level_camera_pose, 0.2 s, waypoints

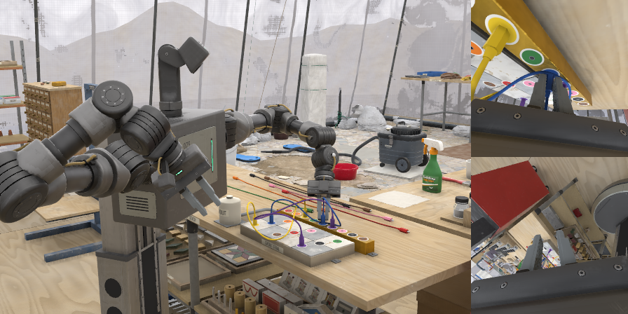R -62 335 1095, 54 80 26, -81 58 -8, 24. L 283 595 1784, -10 84 -53, 98 0 -19, 13. Base. Camera 659, 0 21 98, 100 2 0
R484584524554580526419558492024 L571649696490584447598500481013 B500500500

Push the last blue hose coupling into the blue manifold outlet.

R485584524554580526418557492024 L571654696489585448598501481000
